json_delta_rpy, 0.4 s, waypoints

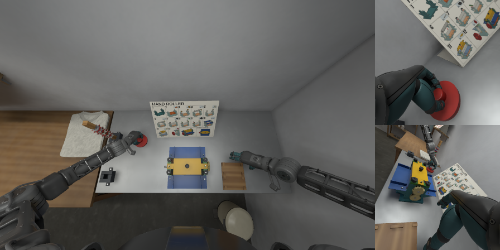R 275 -293 1004, 0 1 -100, 54 84 1, 96, tips 15 -11 123, 23 105 125, 6 105 125, -10 40 66. L 442 343 839, 0 0 -100, -97 26 0, 24, tips 15 -26 124, 24 -66 125, 6 -65 124, -10 -40 62. Base. Head 0 69. Camera 216 0 1722, 36 0 -93, 0 -100 0

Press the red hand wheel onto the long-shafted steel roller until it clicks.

{"right": {"position": {"x": 0.6, "y": 0.5, "z": 0.0}, "rotation": {"roll": 0.0, "pitch": 0.0, "yaw": -0.3}, "grip": 0.99, "thumb": {"thumb_x": 0.8, "thumb_y": 0.5, "thumb_z": 0.1}, "index": {"index_x": 0.1, "index_y": 0.5, "index_z": -0.2}, "middle": {"middle_x": -0.1, "middle_y": -0.6, "middle_z": -0.1}, "ring": {"ring_x": 0.0, "ring_y": 0.5, "ring_z": -0.7}}, "left": {"position": {"x": -15.5, "y": -6.4, "z": 58.2}, "rotation": {"roll": -6.9, "pitch": 10.6, "yaw": 9.7}, "grip": 0.09, "thumb": {"thumb_x": 1.9, "thumb_y": -19.8, "thumb_z": -5.8}, "index": {"index_x": -1.9, "index_y": 12.1, "index_z": -3.2}, "middle": {"middle_x": -0.1, "middle_y": 9.3, "middle_z": -3.1}, "ring": {"ring_x": 0.0, "ring_y": -0.5, "ring_z": -4.0}}}
